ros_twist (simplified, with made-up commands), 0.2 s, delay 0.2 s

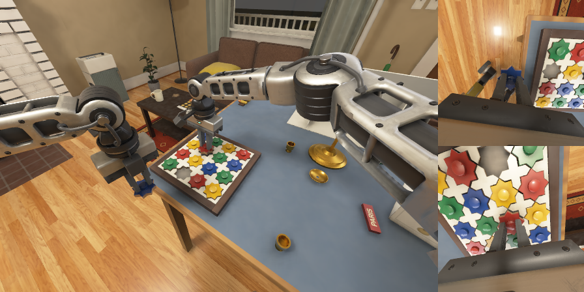R 564 -50 55, 0 0 -100, 73 68 0, 20. L 399 129 98, 0 0 -100, 56 -83 0, 20. Base. Camera 122 -15 447, 73 -13 -67, -18 -98 0

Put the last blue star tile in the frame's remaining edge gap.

right_twist: {linear: {x: 0.001, y: 0.001, z: -0.029}, angular: {x: 0.00, y: 0.00, z: 0.00}}
right_gripper: {position: 0.000}
left_twist: {linear: {x: 0.000, y: 0.000, z: 0.000}, angular: {x: 0.00, y: 0.00, z: 0.00}}
left_gripper: {position: 0.000}
cmd_vel: {linear: {x: 0.000, y: 0.000}, angular: {z: 0.00}}
